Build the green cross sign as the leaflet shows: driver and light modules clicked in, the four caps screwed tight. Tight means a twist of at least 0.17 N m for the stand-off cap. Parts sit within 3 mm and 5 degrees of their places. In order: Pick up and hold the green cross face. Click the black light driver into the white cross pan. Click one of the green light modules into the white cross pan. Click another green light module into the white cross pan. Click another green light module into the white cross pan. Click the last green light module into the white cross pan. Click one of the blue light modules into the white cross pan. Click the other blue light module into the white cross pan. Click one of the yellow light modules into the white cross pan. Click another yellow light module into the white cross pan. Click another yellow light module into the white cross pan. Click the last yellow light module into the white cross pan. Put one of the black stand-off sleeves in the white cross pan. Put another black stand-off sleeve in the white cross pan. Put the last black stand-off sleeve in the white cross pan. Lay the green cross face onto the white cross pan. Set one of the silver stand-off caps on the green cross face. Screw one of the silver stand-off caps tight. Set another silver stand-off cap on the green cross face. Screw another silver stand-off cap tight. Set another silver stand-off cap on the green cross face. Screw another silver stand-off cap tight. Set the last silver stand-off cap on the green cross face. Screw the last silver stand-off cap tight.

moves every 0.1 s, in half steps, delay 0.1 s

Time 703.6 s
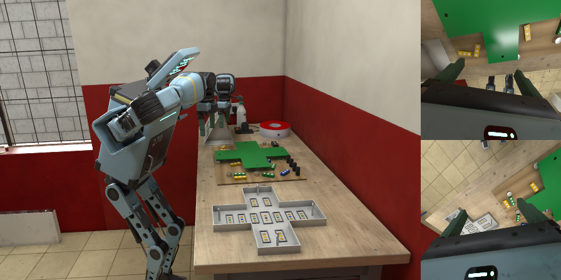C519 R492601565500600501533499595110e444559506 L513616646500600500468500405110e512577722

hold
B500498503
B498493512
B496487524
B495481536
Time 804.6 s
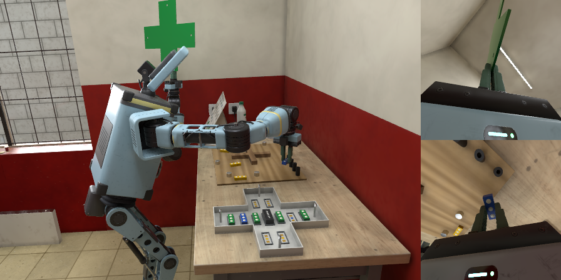C519 R578640564500600500583500444019e518593512 L442542712505400507444491417004e433662668

R483500395500474502500
R483500395500474502500
R483500397500474500500
R483500397500474500500
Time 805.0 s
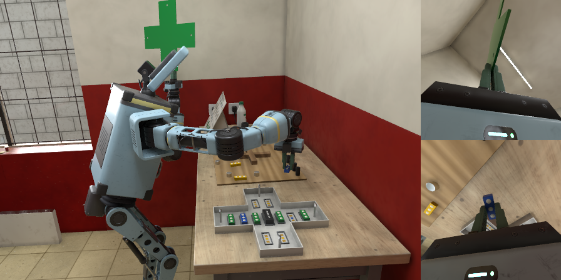C519 R574640541500600500592500461019e509593497 L442542712505400507444491417004e433662668

R485500395500474500500
R483500397500472502500
R483500397498472502500
R483500397498474500500
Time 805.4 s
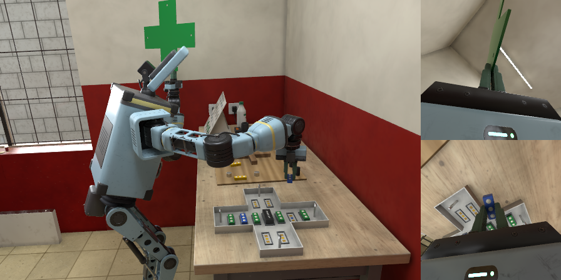C519 R571640519500600500598501481019e500594486 L442542712505400507444491417004e433662668

R485504401500476500500
R487510407500476500500
R489524425500480500500
R492538443500486500500
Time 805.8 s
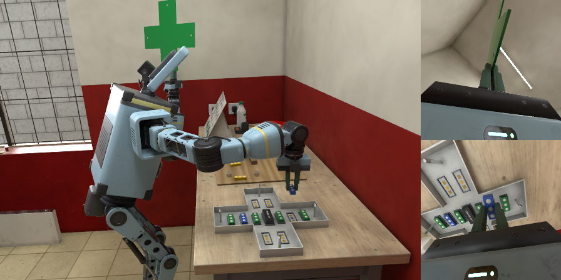C519 R568641498500600500600500499019e493594480 L441542712505400507444491417004e433662668

R494550468500492500500
R497554484500496500500
R500546496
R500534500
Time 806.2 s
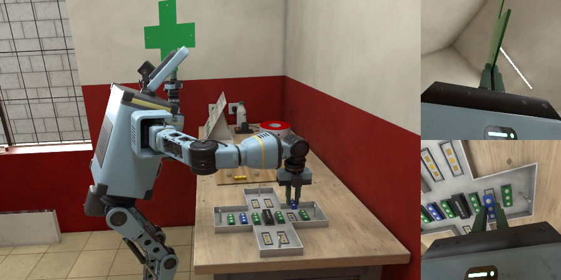C519 R567652491500600500600500505019e491596478 L442542712505400507444491417004e433662668

R500518500
R500506500
R500500500
hold
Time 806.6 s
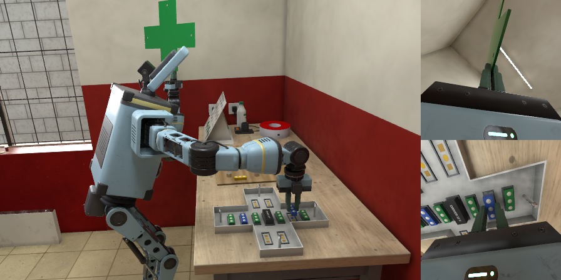C519 R567655492500600500600500505019e491596478 L442542712505400507444491417004e433662668

hold
R500514500
R500524500
R500522498
R500514496
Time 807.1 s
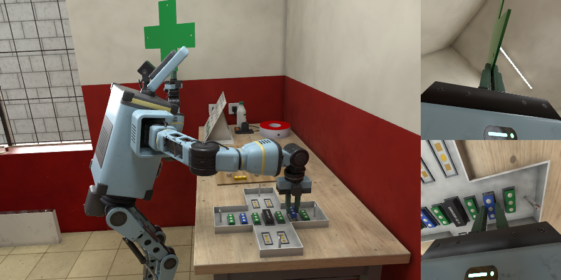C519 R567659492500600500600500505019e491597479 L442542712505400507444491417004e433662668

R500510496
R500510496
R498526498
R500540500
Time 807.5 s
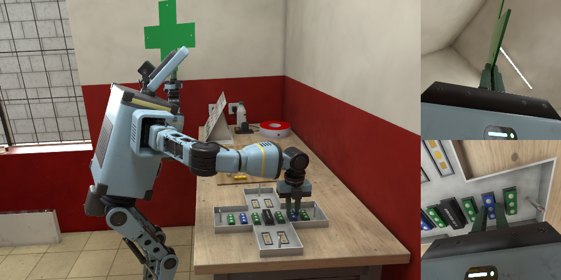C519 R567661491500600500600500504019e491597479 L441542712505400507444491417004e434662668

R500538500
R500538500
hold
hold
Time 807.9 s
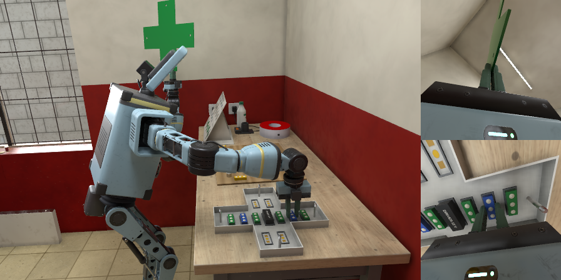C519 R567661491501600500600499504019e492597479 L441542713505400508444491417004e433662668

R500516500
R500498500
R500494500
hold
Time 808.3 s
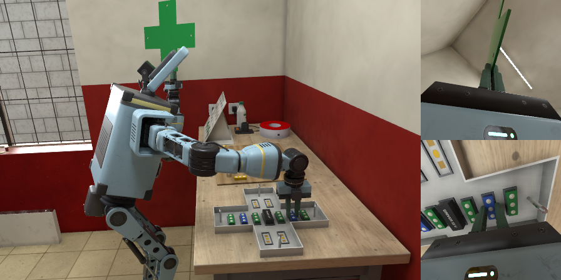C519 R567661491500600500600500505019e491597478 L442542712505400507444491417004e433662669

hold
hold
R498494500500500500510
R498494500500500500509
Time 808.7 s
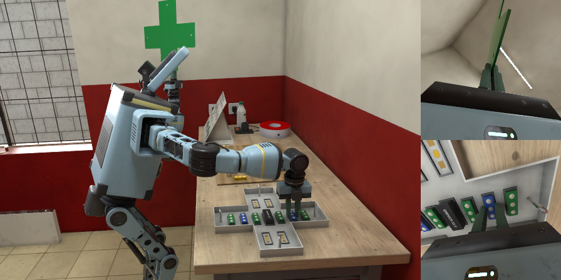C519 R567661491500600500600500505020e491597478 L442541712505400507444491417004e434662669

hold
hold
hold
hold
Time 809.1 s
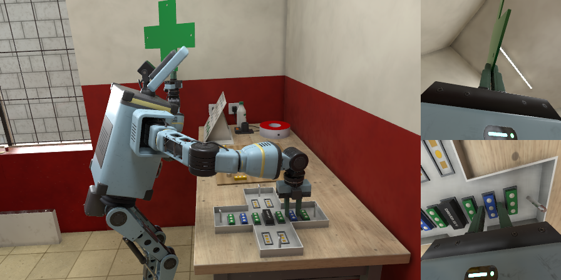C519 R567660491500600500600500505028e491597478 L442542712505400507444491417004e433662668

hold
R500484500
R500464500
R498444504500502500500
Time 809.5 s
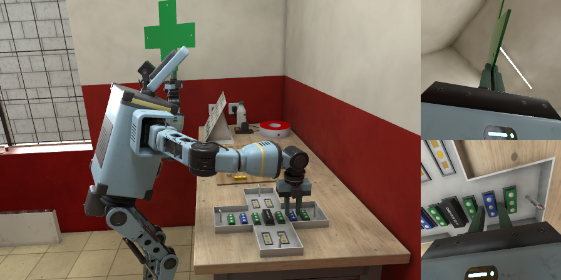C519 R567657491500600500600500505028e491596478 L442542712505400507444491417004e433662668

R495434512500504500500
R490438529500510500500
R483450549500516500500
R475468572500522502500
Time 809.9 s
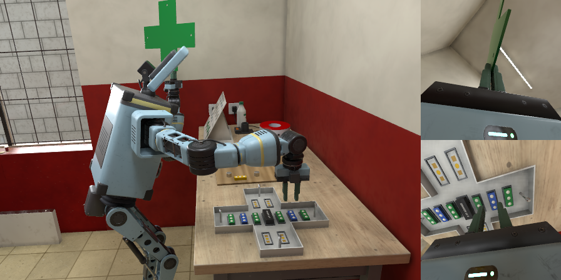C519 R565644497500600500600500497028e490595477 L442542712505400507444491417004e433662668

R468486588500528500503
R465496598500532500500
R465500600500534500500e512496507
R465502602500534500500e519494513 Le500502502
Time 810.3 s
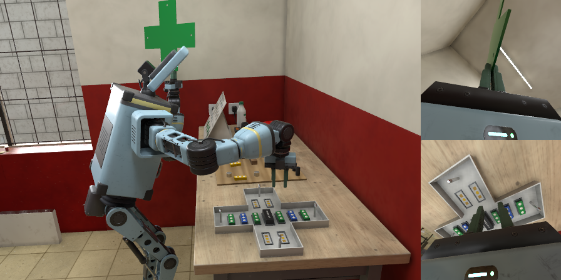C519 R557642517500600500597500475031e491594478 L441542712505400507444491417004e433662668

R465500604502534500503
R463502604502534500500
R465500602500534500500
R465500602500534500500
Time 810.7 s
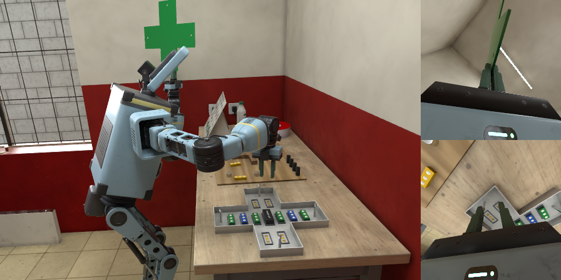C519 R549642540500600500587499452034e497594483 L441542712505400507444491417004e434662668

R465500602502532500500
R465500602502532500500e545494547
R465500602500534500500
R463500602500534500500
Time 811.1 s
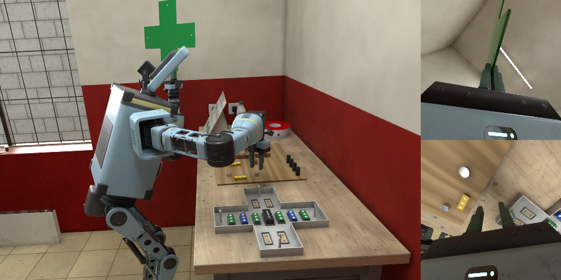C519 R541642562500600500573499432034e507593493 L442542712505400507444491417004e434662668

R463502602502534500500
R465500602502534500500
R465500602502534500500e544494581
R465500602500534500500e540492583
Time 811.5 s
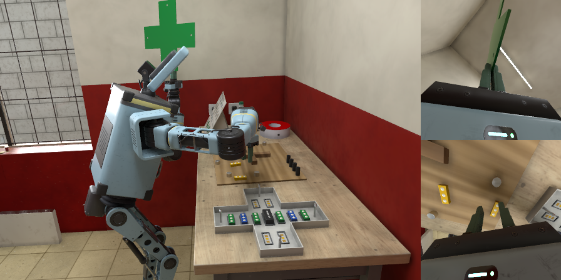C519 R533642584500600500554500416034e517593509 L442542712505400507444491417004e434662669

R465500600500534500500e536494587
R465508594502530500500
R470516582502526500500
R480526563502520500500
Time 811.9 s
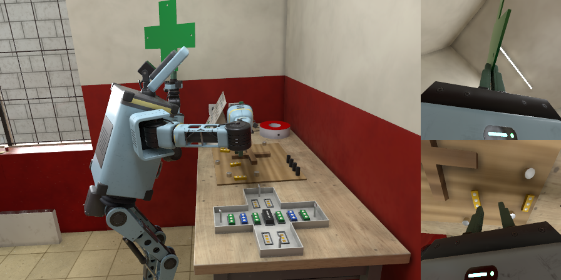C519 R526643604500600500533500406034e523593527 L442542712505400508444491417004e434662669

R485536543500514500500
R492536522500508500500
R497530508
R500518500
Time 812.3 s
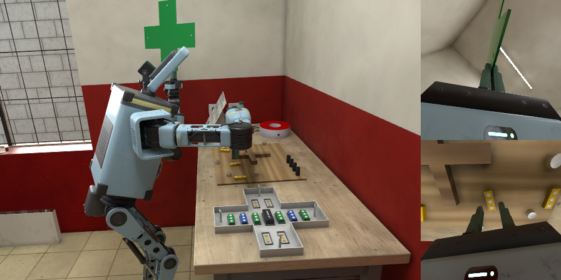C519 R524651611500600500527500404034e524597533 L442542712505400507444491417004e434662669

hold
hold
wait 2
R500508500
R498516500500502500500
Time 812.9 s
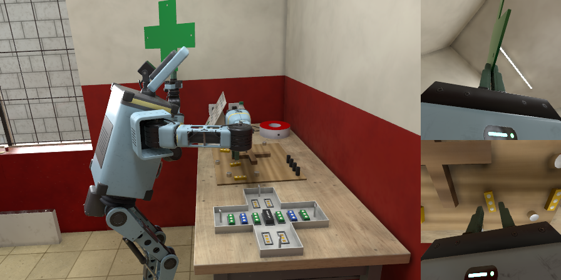C519 R524652610500600500527500404034e524598533 L442542712505400507444491417004e434662669

R498526500
R498532500
R500532500
R500524500
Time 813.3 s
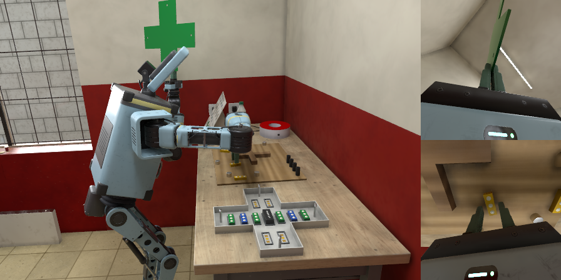C519 R523657610500600500526500403034e524601533 L442542712505400507444491417004e434662669

R500514500
hold
hold
R500498500500500500466
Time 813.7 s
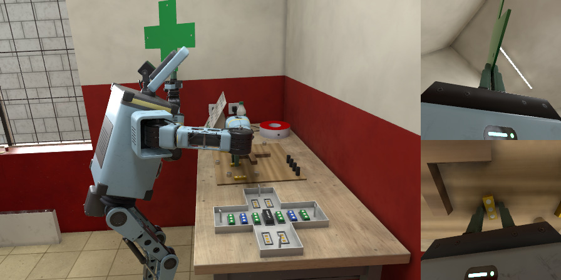C519 R523660610500600500526500403034e524602533 L442542712505400507444491417004e434662669

hold
hold
hold
hold
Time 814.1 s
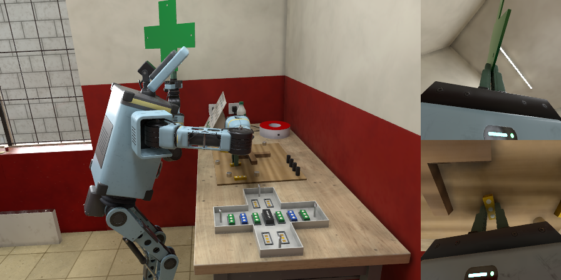C519 R523660611500600500526500403019e524602533 L442542712505400507444491417004e434662669

hold
R500482500
R500462498e500476498
R500440494e500464494
R501428486500496500500
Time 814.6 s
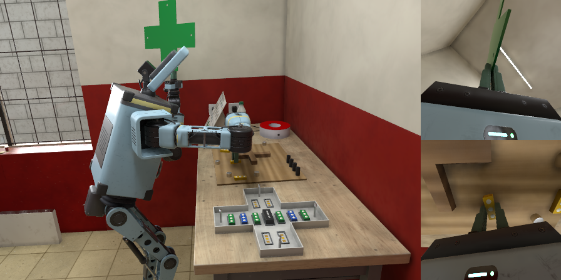C519 R523652610500600500526500403019e524597533 L441541712505400507444491417004e434662668

R502432468500492500500
R506444448500486500500
R507466422500480500500
R509484402500476500500
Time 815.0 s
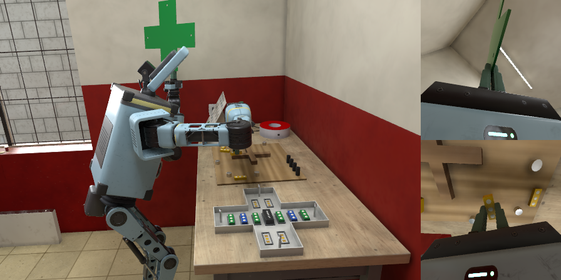C519 R524640599500600500536500407019e522592522 L442542712505400507444491417004e434662668

R512496391498472500500
R512500387498470502500
R510500388498470502500
R510500388500470500500
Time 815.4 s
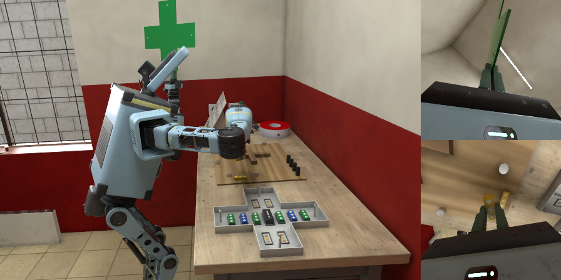C519 R527640576500600500555500417019e512593500 L442542712505400507444491417004e434662668

R510500388500470500500
R512500387498472500500
R512500389498472500500
R512500389498470502500
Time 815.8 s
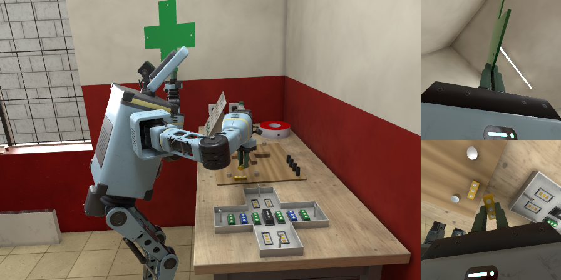C519 R530640551500600500572500430019e496594482 L442542712505400507444491417004e434662668

R512500389500470502500
R510500388500470500500
R510500386500470500500
R512500389498470500500e434502465
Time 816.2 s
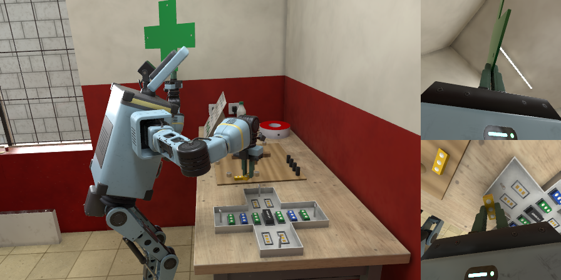C519 R532640527500600501585501448019e479593471 L442542712505400507444491417004e434662668

R512500389498470500500e444506474
R512500389500470500500e445506478
R510500388500470500500e451500483
R510502388498470500500e461502487
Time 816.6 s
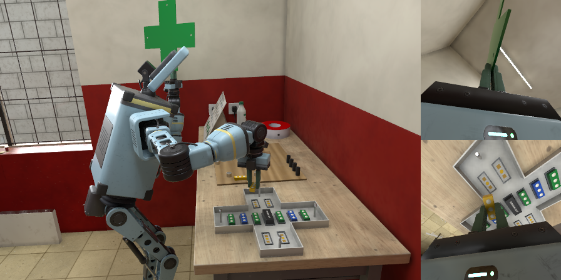C519 R535640503500600501595500468019e467594466 L442542712505400507444491417004e434662669

R512498389498470500500e472500492
R512500391500470500500e480498495
R512502393500470500500e488500497
R511506397500472500500e492502497
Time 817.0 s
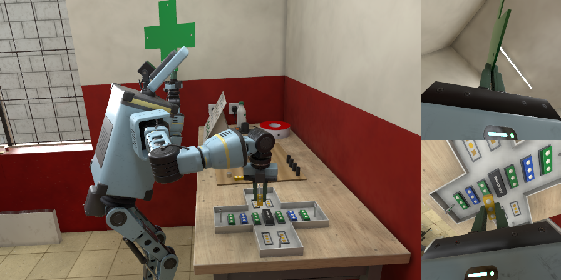C519 R538640479500600501599500490019e462594465 L442542712505400507444491417004e434662669

R508520412498476500500e498502500 Le498498498
R507536434498482500500
R503556460498488500500
R503556482500494498500
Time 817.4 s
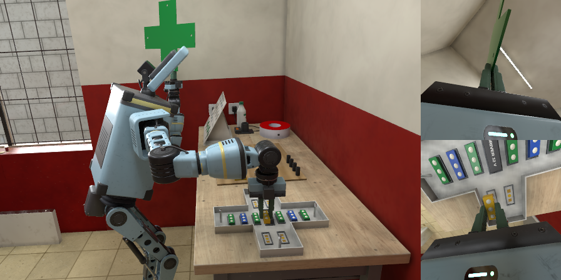C519 R540647464500600500600500504019e462594465 L442542712505400508444491417004e433662668

R503552492
R500538498
R500520500
hold
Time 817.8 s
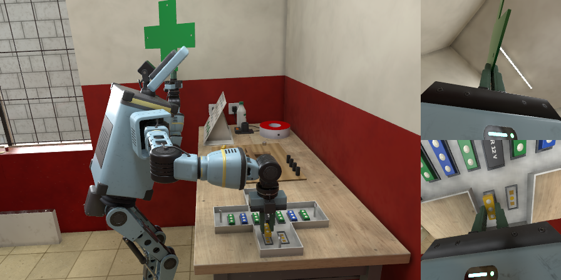C519 R540656463500600500600500504019e462594465 L442542712505400507444491417004e434662668

hold
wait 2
R502512500
R502522500
R502520498
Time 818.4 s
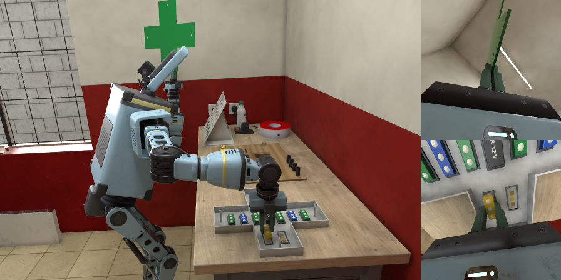C519 R540658463500600500600500504019e463594465 L441542712505400507444491417004e434662668

R500514496
R500510496
R500510496
R500522498
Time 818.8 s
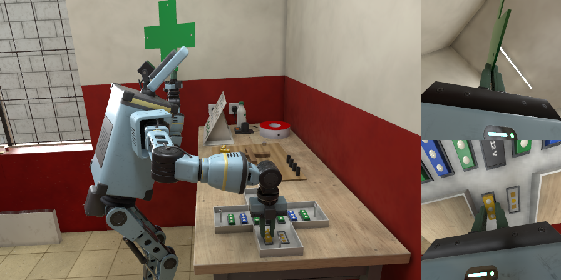C519 R540661462500600500600500504019e464594465 L442542712505400507444491417004e434662668

R500532502
R500532502e504510500
Le500502504
hold
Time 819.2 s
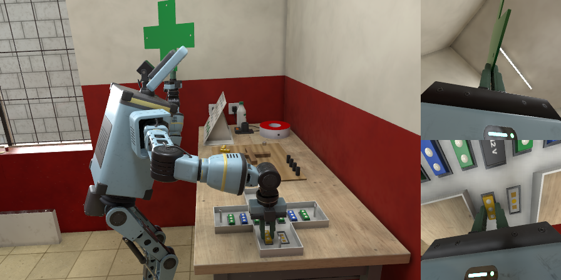C519 R540661462501600500600499504019e464595465 L441542713505400508444491417004e434662668

hold
R500514500
R500498500
R500494500
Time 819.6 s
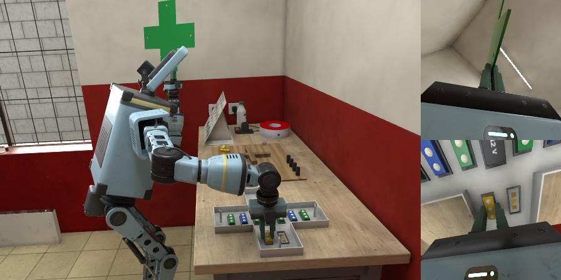C519 R540661462501600500600499504019e463595465 L441542712505400507444491417004e434662668

hold
hold
hold
R498494502500500502510
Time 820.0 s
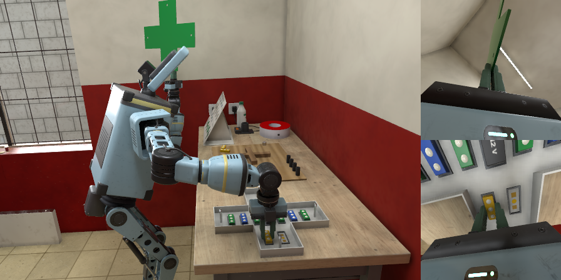C519 R540661462501600500600499504019e463595465 L442541712505400507444491417004e434662668

R498494500500500502509
hold
hold
R500502500
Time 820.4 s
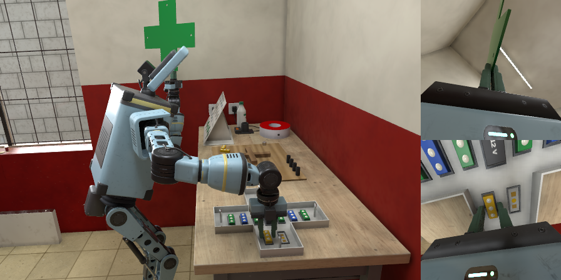C519 R540660462500600500600500504029e463595465 L441542712505400507444491417004e434662668

hold
hold
hold
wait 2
R500484500
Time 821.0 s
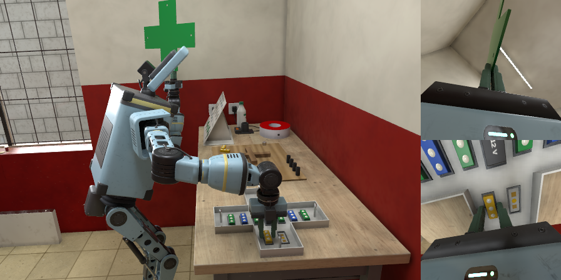C519 R540661462500600500600500504028e463595465 L442542712505400507444491417004e434662668

R500466500
R500446504
R497436510500504500500
R496438526500512500500
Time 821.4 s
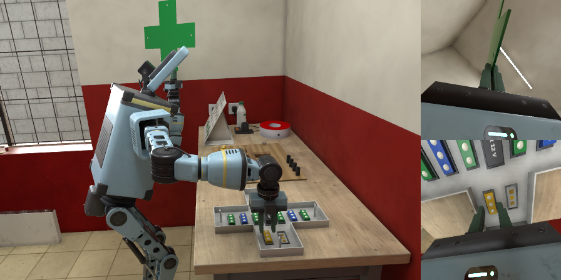C519 R540652463500600500600500504028e462594465 L442542712505400507444491417004e434662668

R495448546500520500500
R491466570500528500500
R490482587500536500503e500506500
R489494597500540500500
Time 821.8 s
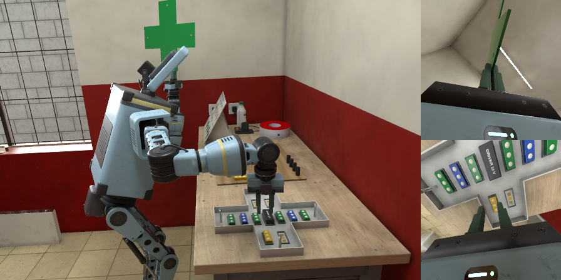C519 R538642475500600500599500487029e462594464 L442542712505400507444491417004e434662668

R489500601500542500500
R489502603502544500500
R489500603502544500503
R489500603500544500500
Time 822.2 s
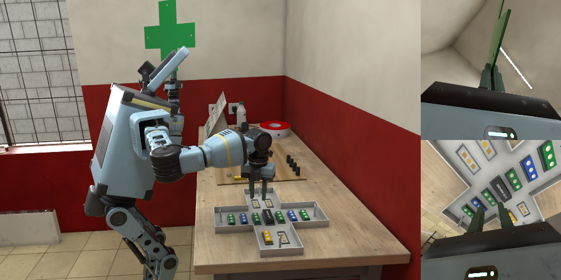C519 R536642497500600500590500457034e466594466 L442542712505400507444491417004e434662668

R489500605500544500500
R489500605502544500500
R489500603502544500500
R489502603500544500500
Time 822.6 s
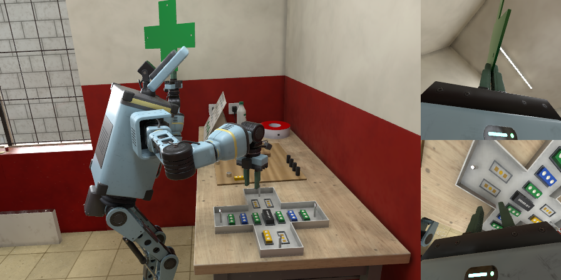C519 R533642520500600500572500430034e476593470 L442542712505400507444491417004e434662668

R489502603500542500500
R491500604502542498500
R491500604502544498500
R489500603500544500500e573496551
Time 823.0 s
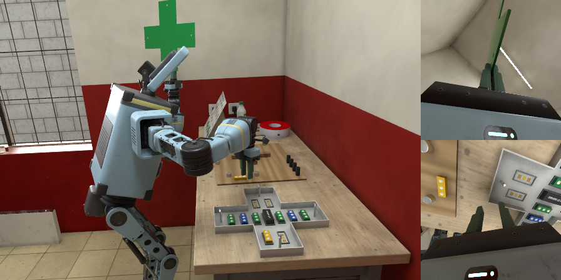C519 R530642542500600500546500411034e491594478 L442542712505400507444491417004e434662668

R489502601500544500500
R489508593502540498500
R491520578502534500500
R494530556502524500500
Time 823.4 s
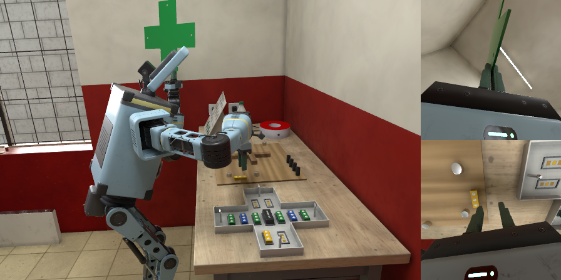C519 R528643563500600500517500402034e505594491 L442542712505400507444491417004e434662668

R495536538500516500500
R499536520500508500500
R500530506
R500518500
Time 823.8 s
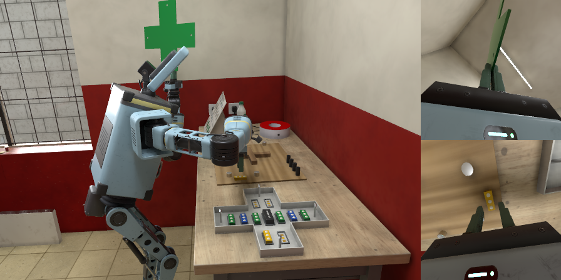C519 R527651571500600500507500400034e508597495 L442542712505400507444491417004e434662668

hold
hold
hold
R500500498
hold
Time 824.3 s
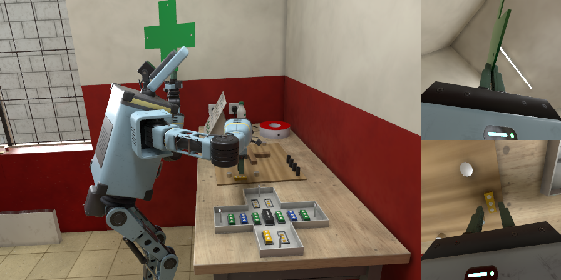C519 R527652570500600500507500400034e508597495 L442542712505400507444491417004e434662668

hold
hold
R498506500
R498512502500502500500
R498522502
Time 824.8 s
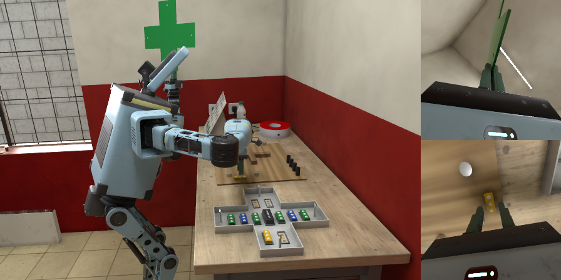C519 R527653571500600500507500400034e508597495 L442542712505400507444491417004e434662668

R498530500500502500500
R498528500
R500522500
R500514500
